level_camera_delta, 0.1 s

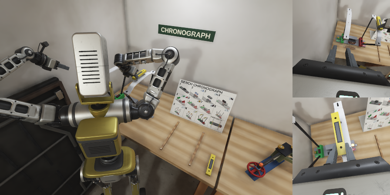R -84 507 898, 34 79 51, 84 0 -55, 25. L -496 394 817, 42 64 64, 83 2 -56, 28. Base. Camera 886, -1 61 79, 100 1 0

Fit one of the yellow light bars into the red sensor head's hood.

R508501495500501500494 L500500500 B500500500
